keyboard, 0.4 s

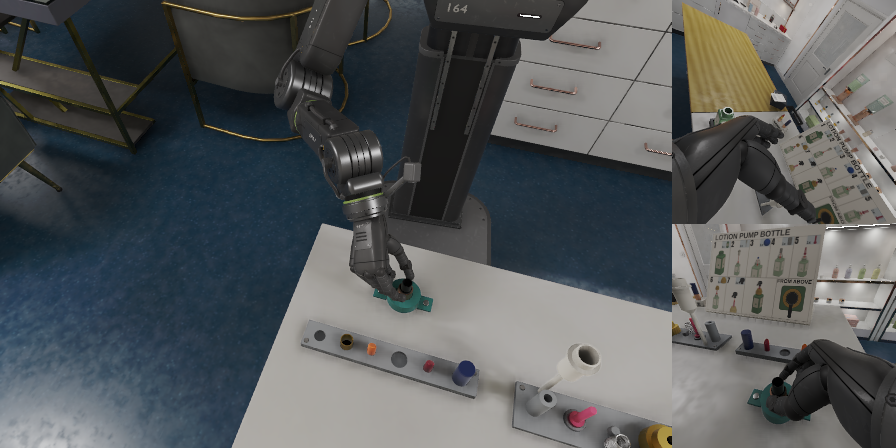R 101 598 316, 59 77 -24, -38 0 -93, 14, tips 14 21 104, 13 59 105, 5 37 58, -8 34 52, -18 33 47. L 394 234 276, -67 32 -67, -74 -36 57, 81, tips 13 10 103, 18 -89 104, 3 -89 105, -11 -90 102, -24 -88 86. Base. Camera 640, 0 81 58, 100 0 0

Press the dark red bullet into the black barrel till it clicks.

R> r14 s1 x1 middle 0 -1 3 ring 0 0 2 little 0 0 2
